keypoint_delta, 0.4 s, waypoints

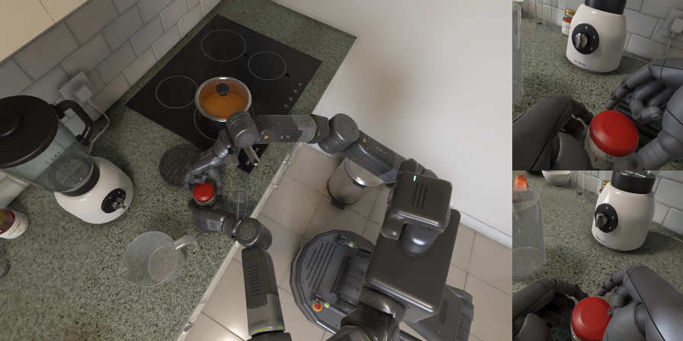R -107 716 262, -1 88 -47, -100 0 3, 47, tips 15 4 124, 15 89 126, 6 44 74, -10 40 66, -21 39 59. L -104 754 248, -18 65 73, 97 1 23, 35, tips 16 -13 124, 15 -81 125, 6 -45 63, -10 -43 56, -22 -41 51. Camera 775, 6 91 42, 100 -6 0

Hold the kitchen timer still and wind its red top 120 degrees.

R495506500504500505513499494t500502500i500499500m500500500l500499501 L500500500485500497514501504t501472494i503527495m500500500r500500500l500500500
